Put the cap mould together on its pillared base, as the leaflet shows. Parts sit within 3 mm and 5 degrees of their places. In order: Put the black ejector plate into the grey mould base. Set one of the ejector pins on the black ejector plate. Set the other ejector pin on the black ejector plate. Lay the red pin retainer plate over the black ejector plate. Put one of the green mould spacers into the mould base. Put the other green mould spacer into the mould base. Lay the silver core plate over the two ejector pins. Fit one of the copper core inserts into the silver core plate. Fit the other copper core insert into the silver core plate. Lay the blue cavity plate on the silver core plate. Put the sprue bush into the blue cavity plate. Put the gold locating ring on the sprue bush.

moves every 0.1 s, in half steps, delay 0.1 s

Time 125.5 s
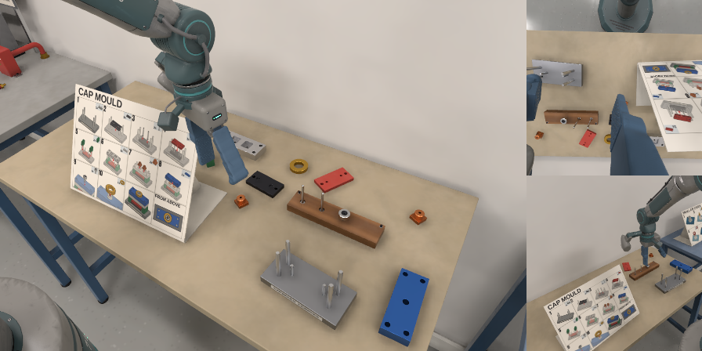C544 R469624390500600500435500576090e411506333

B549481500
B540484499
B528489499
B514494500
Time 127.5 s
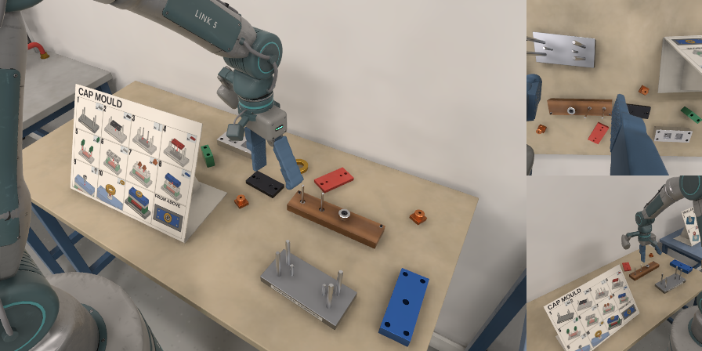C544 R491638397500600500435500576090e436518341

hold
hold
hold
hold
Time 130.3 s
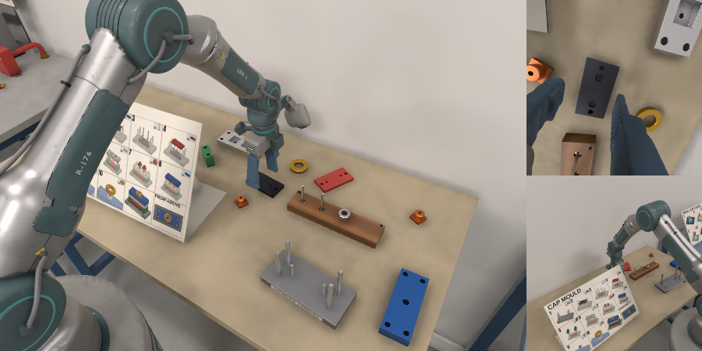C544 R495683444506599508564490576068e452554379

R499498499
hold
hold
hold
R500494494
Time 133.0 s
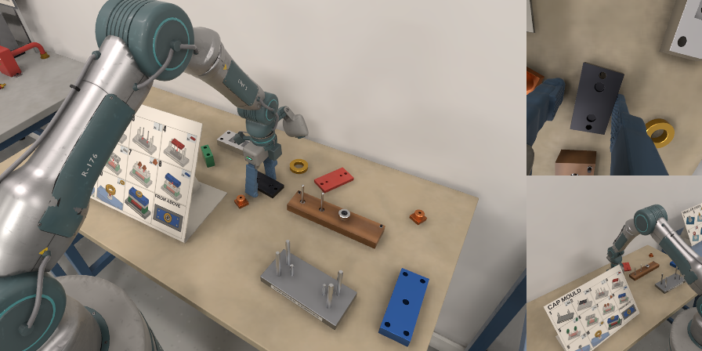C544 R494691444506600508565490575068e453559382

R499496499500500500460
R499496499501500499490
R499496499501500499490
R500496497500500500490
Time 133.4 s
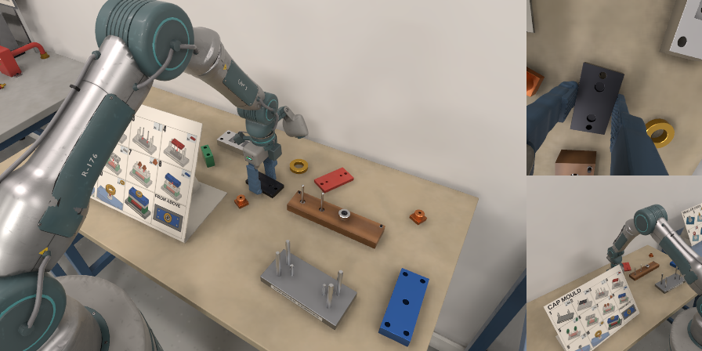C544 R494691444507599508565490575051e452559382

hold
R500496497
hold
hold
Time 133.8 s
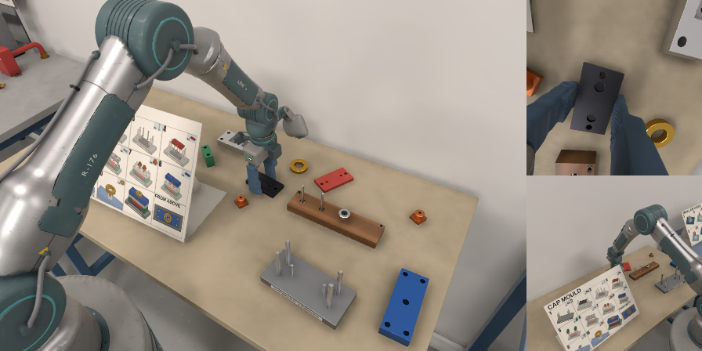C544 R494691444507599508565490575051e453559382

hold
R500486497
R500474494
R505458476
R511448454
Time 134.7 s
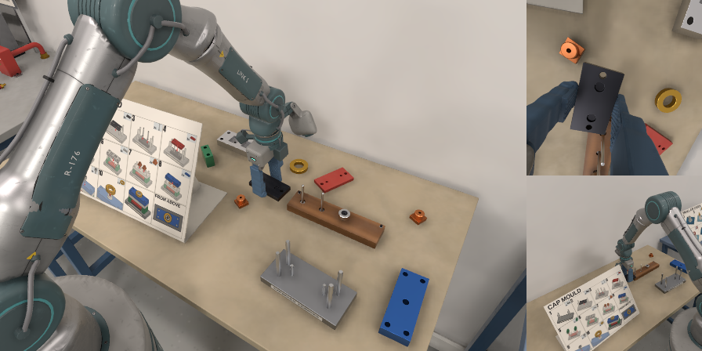C544 R498678427507599509565489576051e452546371

R524456400
R526456399
R526456399497498500500
R524456400
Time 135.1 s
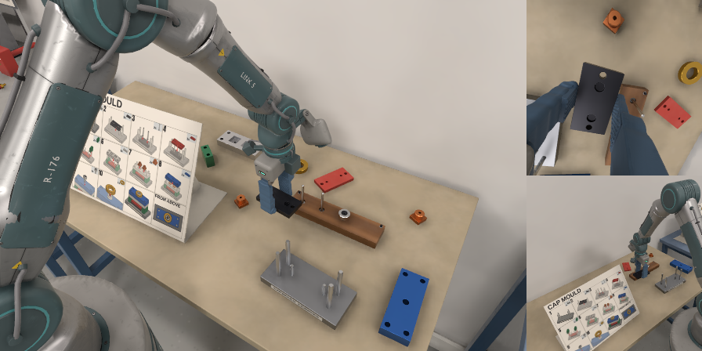C544 R504669405507599509564489576051e453535357

R524456402
R525456401
R525458401499498501500
R525460401
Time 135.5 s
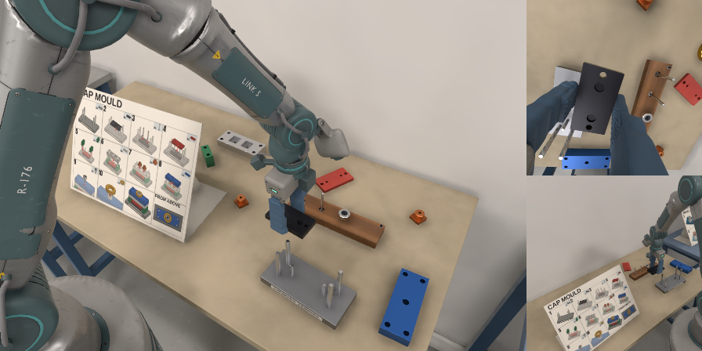C544 R509660384507599509563489577051e451527343

R526470401
R523484406
R515508436
R507526466
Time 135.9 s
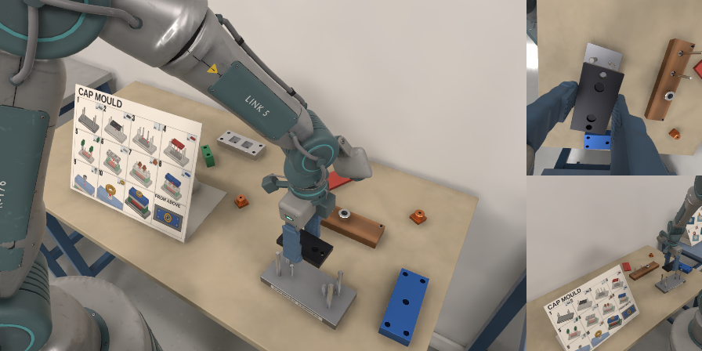C544 R515656363506599509563489577051e450523331

R501522489
hold
hold
hold
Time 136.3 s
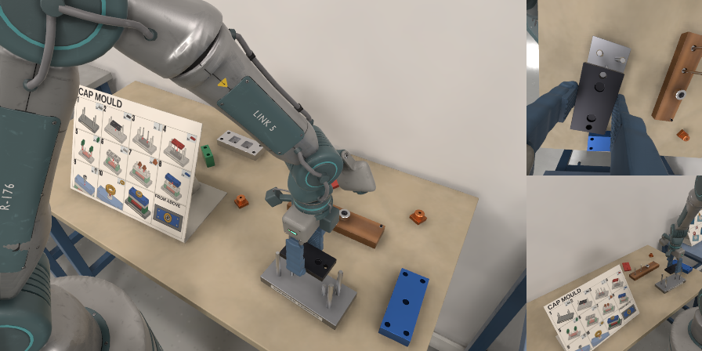C544 R515660361506599508563490577051e454525330

hold
hold
R499496501
R497496503
hold
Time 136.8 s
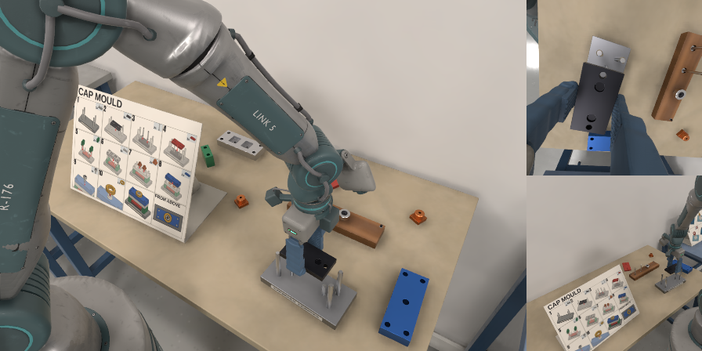C544 R516661361506599508563490577051e454525330

hold
hold
R500510503
R502528509500498500500
R501544507
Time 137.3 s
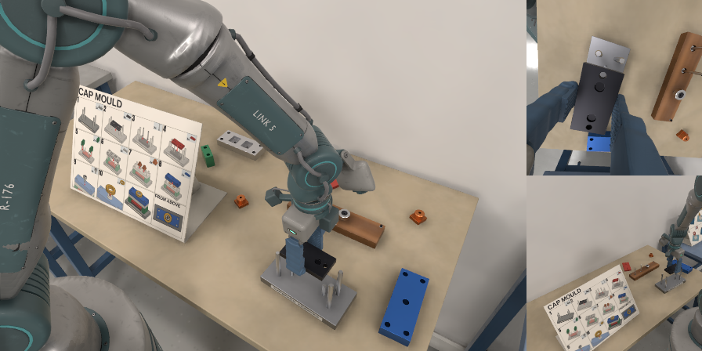C544 R516662362506599508563490577051e454525331

R499550501
R496544498
R496530498
R496514498
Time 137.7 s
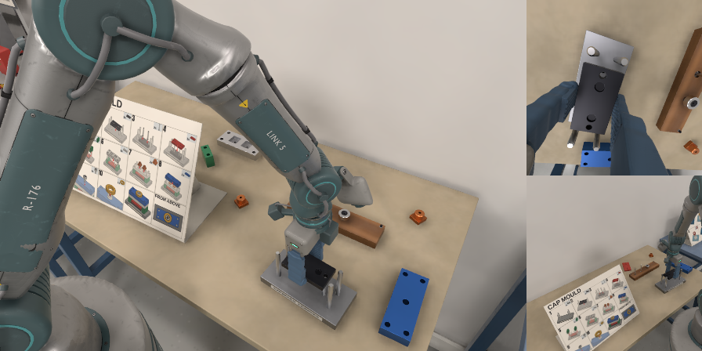C544 R516673363506599508562490578051e462531334

hold
R497494500
hold
hold
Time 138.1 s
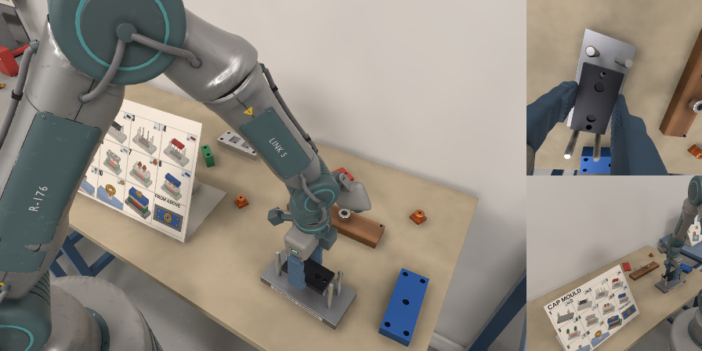C544 R516675363506599509562489578051e463532335

hold
R497498500
R497502500
R499504501
R499504501
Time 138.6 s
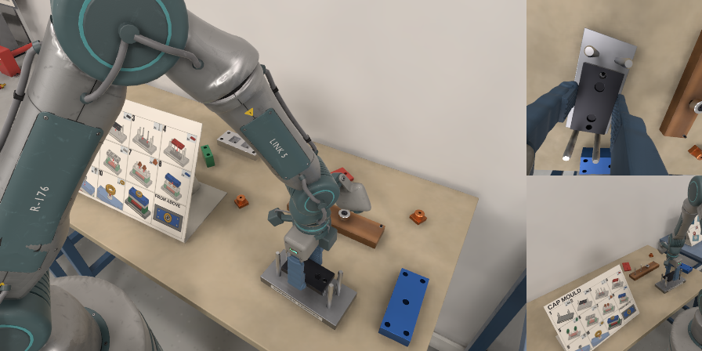C544 R516676363506599509562489578051e463532335

R497502500
R496500498
R497502497
R499504499
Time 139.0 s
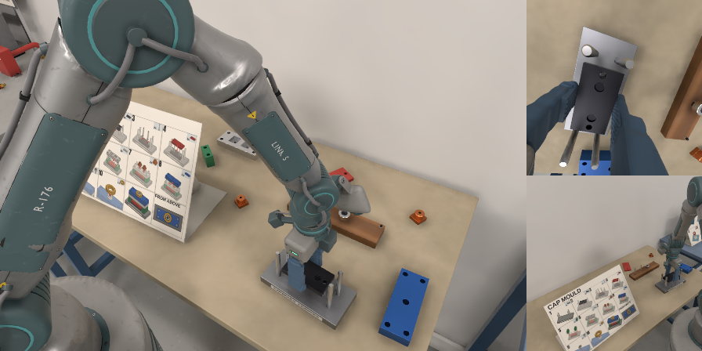C544 R516678363506599509562489578051e464533336

R497506500
R497506500
R497506500
R497506500
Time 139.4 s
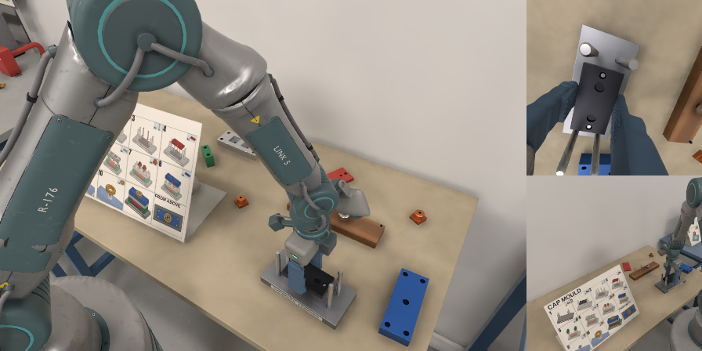C544 R516680363506599508562489578051e466535336

R497506500
R497506500
R497506500
R497506500
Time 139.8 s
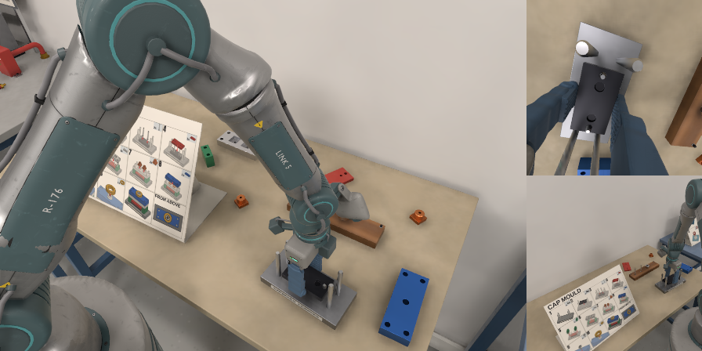C544 R516683363506599509562489578051e467536337

R497506500
R497506500
R497504500
R497502500
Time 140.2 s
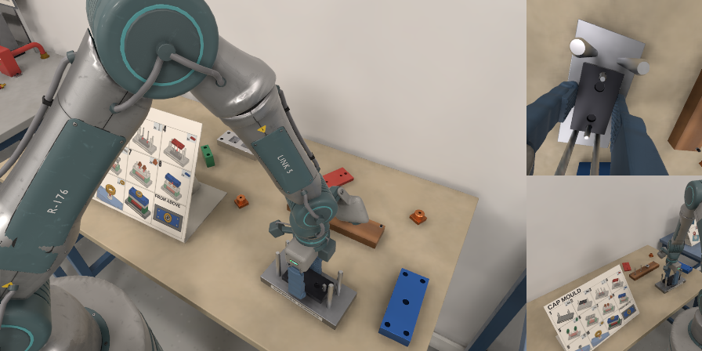C544 R516685363506599508562489578051e469538338

R497502500
hold
R497498500
hold
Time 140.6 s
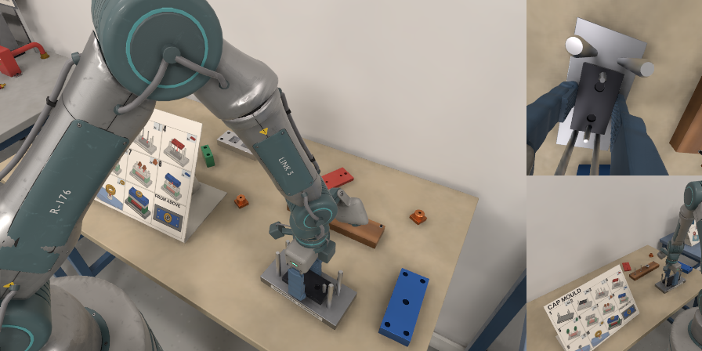C544 R516686363506599508562490578051e470539338

hold
R497500500500500500513
hold
hold
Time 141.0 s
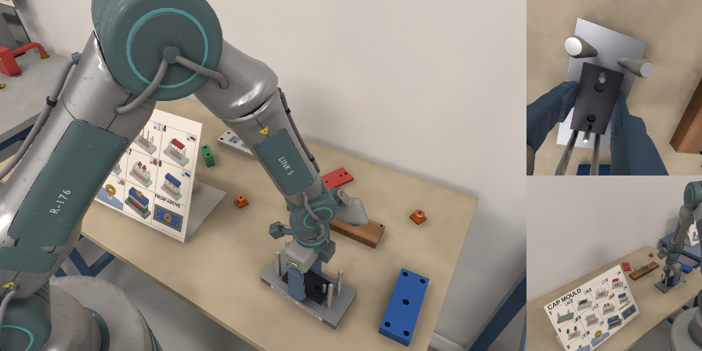C544 R516686363506599508562490578055e470539338

hold
hold
R498496501
R500486503
R499466501
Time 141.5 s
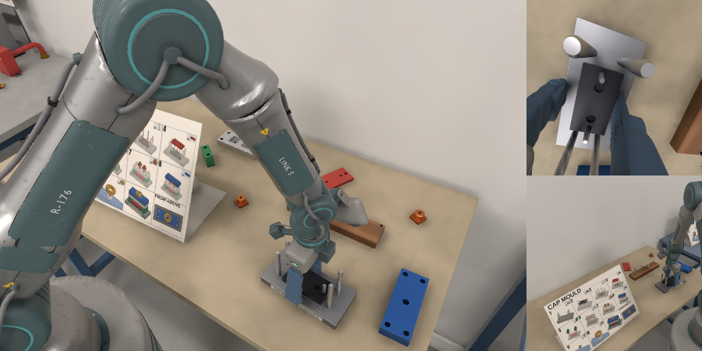C544 R516687363506599508562490578065e470539339

R497442500
R499418499
R499414514
R499422544499500501500
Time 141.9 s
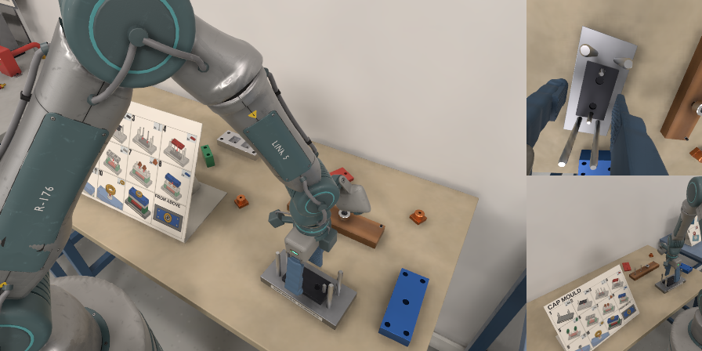C544 R516675363506599508562490578065e463532335

R500444572496500504500
R501464589495500504500
R500482595495502504460
R500488598497500503460
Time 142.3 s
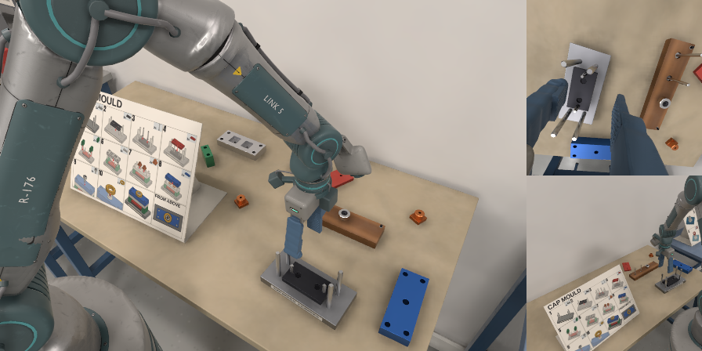C544 R517662377505600506562493578065e457529340

R498490599497500503460
R499490598497500503474
R500496597498500504500
R501502592498500504500
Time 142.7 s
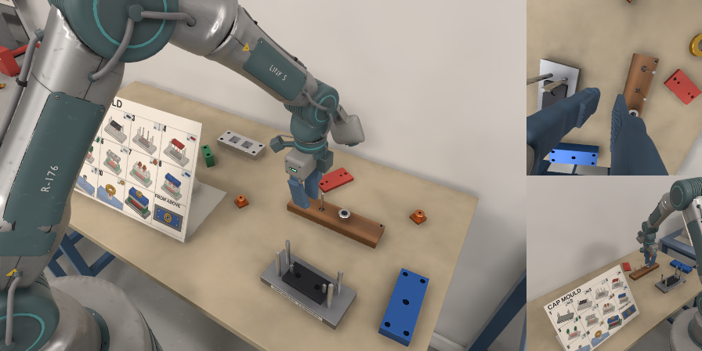C544 R517660398502600502563497578022e458535351

R501512574
R499522547500500500500
R498522520
hold
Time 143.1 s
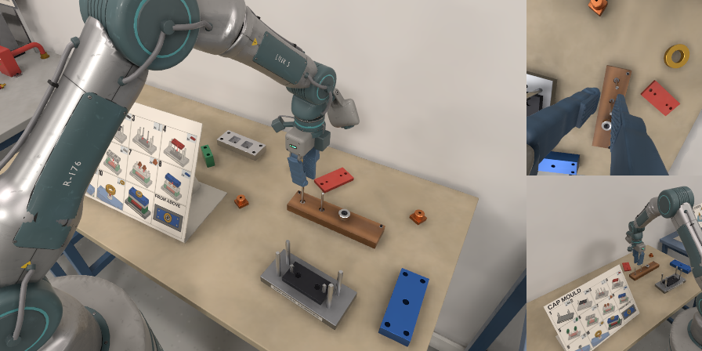C544 R517663415500600499563500578022e460544361

hold
hold
hold
hold
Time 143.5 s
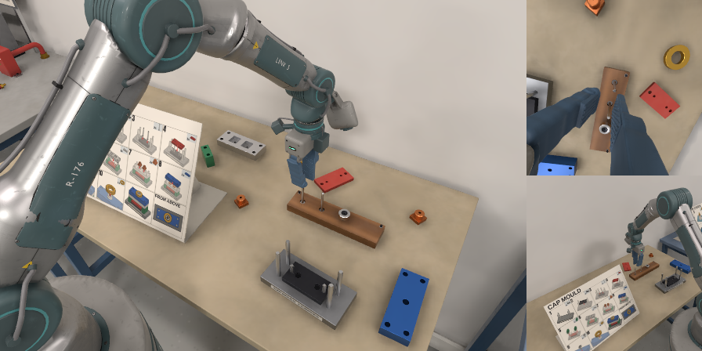C544 R517665415500600500563500578022e460544362

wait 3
R497512502
R495530507
R497548505
R498556501
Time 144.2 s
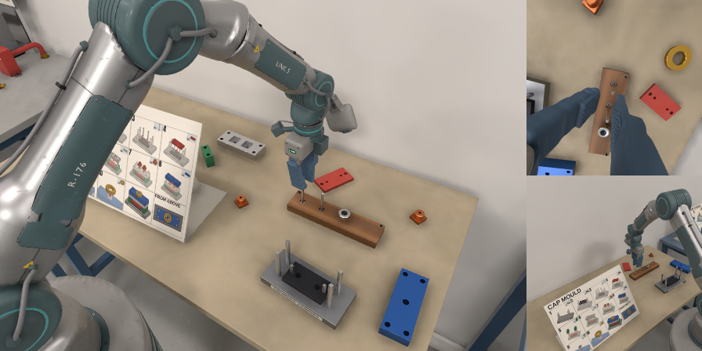C544 R517668416500600500563500578022e461546363

R499546498500500500500
R498532497
R496516495
R495506494
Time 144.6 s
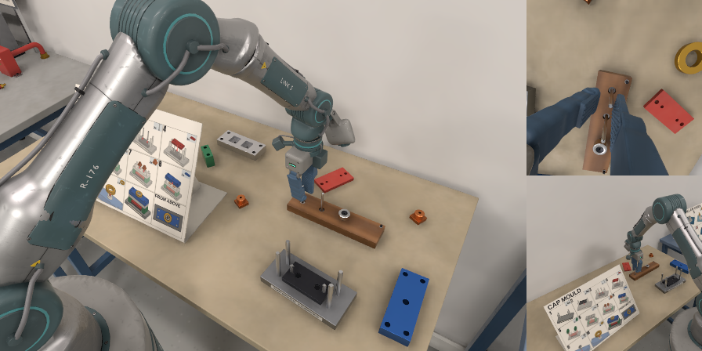C544 R517679417500600500563500578022e464552366

hold
hold
R499496498500500500478
hold
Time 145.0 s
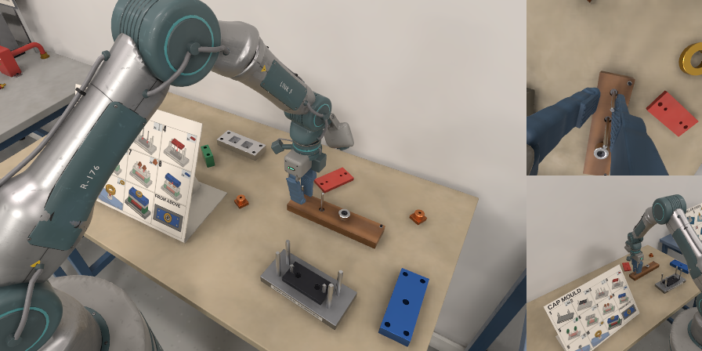C544 R516680416500600500563500578022e465552366

hold
hold
hold
hold
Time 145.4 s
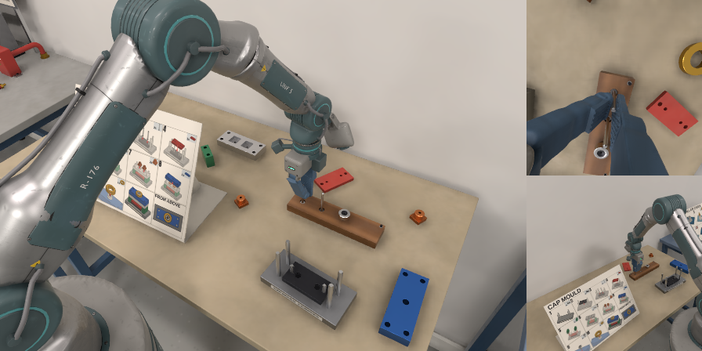C544 R516680416500600500563500578005e464552366

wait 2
R499488498
R499478498
R498460491
R499446480
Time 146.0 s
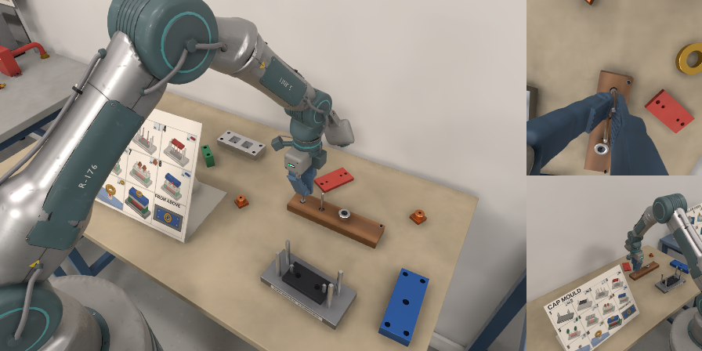C544 R516677416500600500563500578004e464551366

R501444450
R500454420
R501462405
R503466401
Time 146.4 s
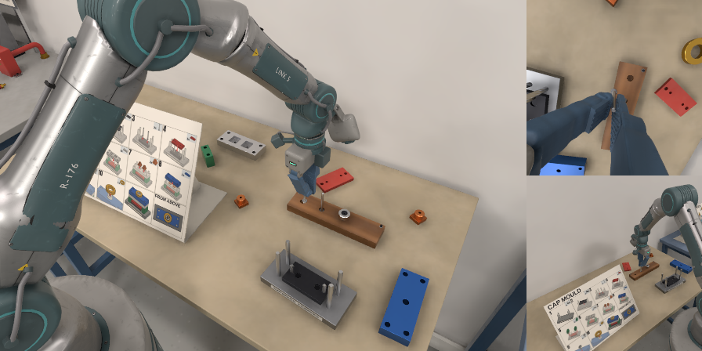C544 R517666403500600501563499578004e461541357

R502470401
R502470401
R502470401
R502470401
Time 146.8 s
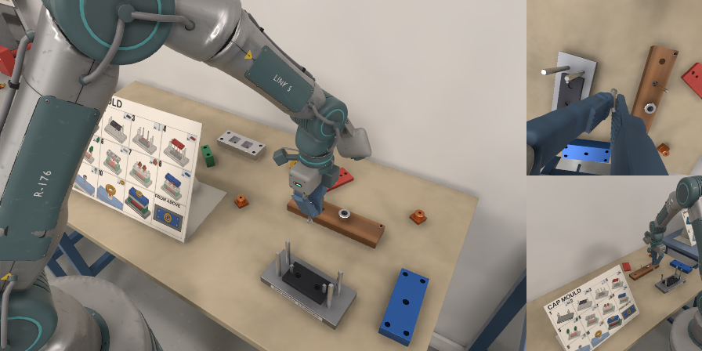C544 R518660382500600501563499578004e458532345

R502472401
R502476403
R501496409
R501520422
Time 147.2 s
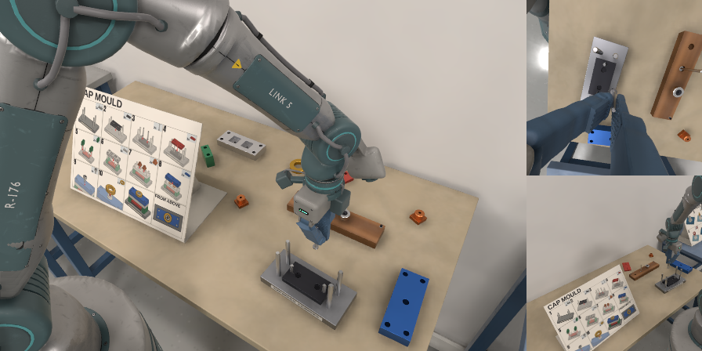C544 R518655361500600501563499578004e455526333

R501554456
R499578486
R497572500
R496550501
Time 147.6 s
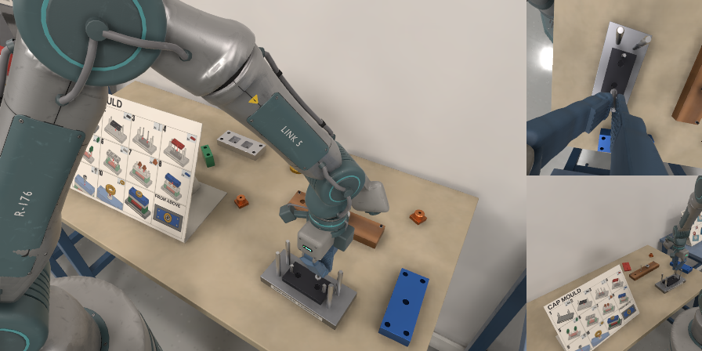C544 R519668352499600500563501578004e461529330

R494522499
hold
hold
R498498501
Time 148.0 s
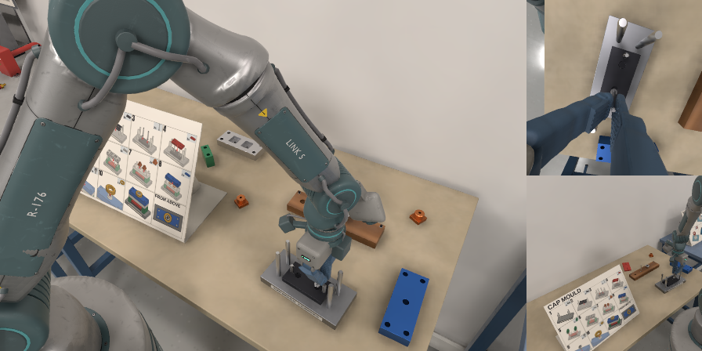C544 R519673352500600500563500578004e465532332

hold
hold
hold
R496498501
hold
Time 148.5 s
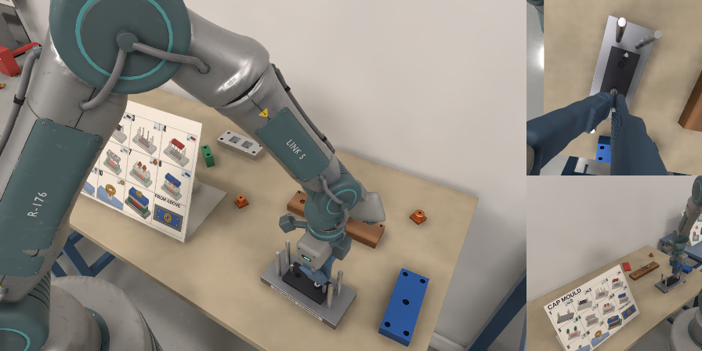C544 R519673353500600500563500578004e465532332

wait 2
R498498501
R498500501
R498504501
R500504500
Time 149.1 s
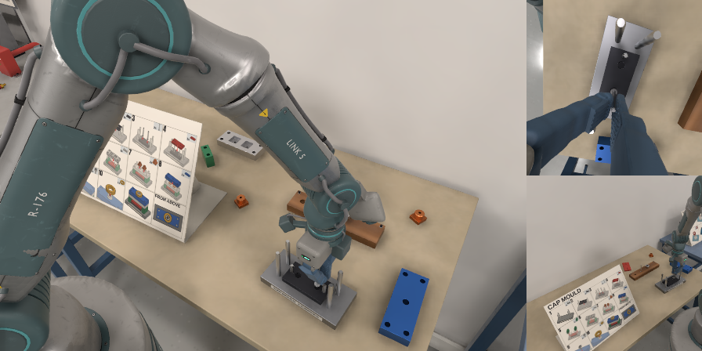C544 R519673353500600500563500578004e465533332

R499504498
R497504500
R496504501
R497504500
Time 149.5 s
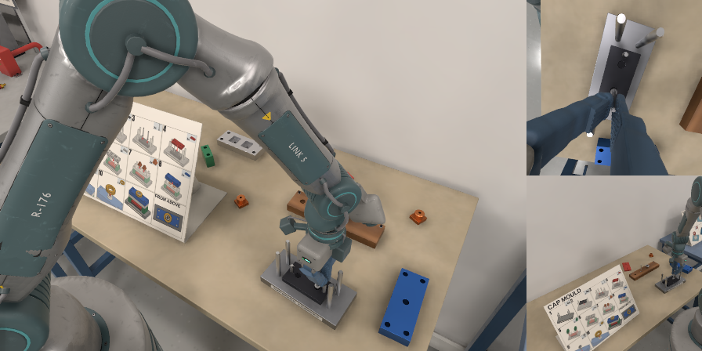C544 R519675353500600500563500578004e466534333

R497504500
R497502500
R497500500
hold
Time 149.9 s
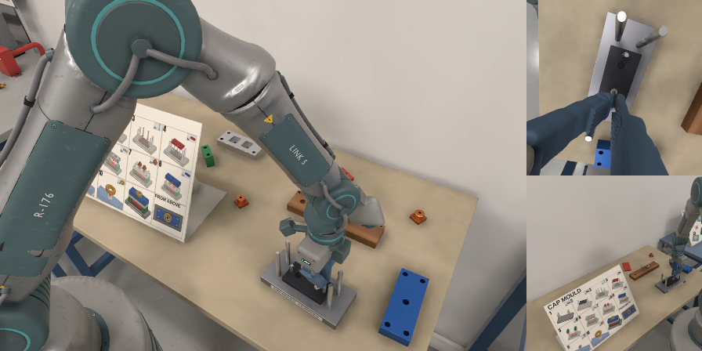C544 R519676353500600500563500578004e467534333

hold
R498498501500500500511
hold
R497498500
hold
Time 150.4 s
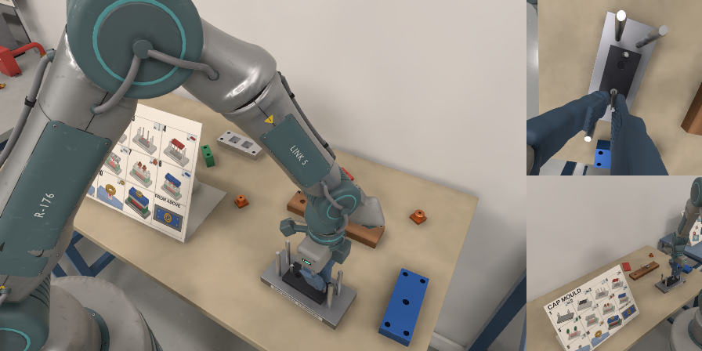C544 R519676353500600500563500578017e467534333

hold
R498496501
R500494503
R500476503
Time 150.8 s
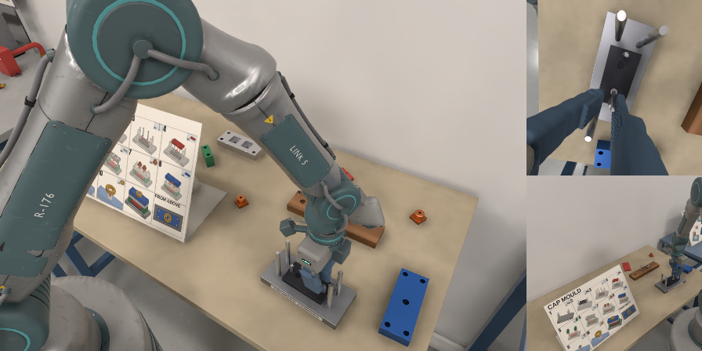C544 R519676353500600500563500578017e467534333

R498454501
R497426500
R498414507
R504430540
